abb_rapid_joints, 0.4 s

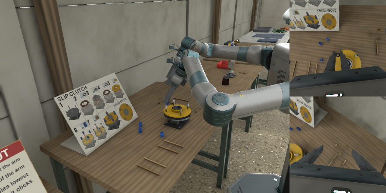R joints 86 47 -69 113 -112 95 61, 675 -257 171, 48 -1 -88, -1 -100 0, 122. L joints 83 21 -68 104 -117 97 59, 677 26 152, 43 -13 -89, -28 -96 0, 18. Torso joints 634. Base. Camera 646 1095 628, 13 -91 -39, -99 -11 -5
T_ROB_R: MoveAbsJ [85.6,47.1,-69.0,112.9,-112.3,94.6,61.4], vmax, fine, tool0;
T_ROB_R: g_MoveTo 122.4;
T_ROB_L: MoveAbsJ [82.7,21.4,-67.8,104.2,-116.6,97.2,58.6], vmax, fine, tool0;
T_ROB_L: g_MoveTo 17.6;
Set_torso [633.6];
Set_base [0.0,0.0,0.0];

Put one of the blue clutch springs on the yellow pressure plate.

T_ROB_L: MoveAbsJ [81.4,21.2,-68.7,103.7,-118.3,95.9,58.5], vmax, fine, tool0;
T_ROB_L: g_MoveTo 0.0;
Set_base [0.0,0.2,0.0];
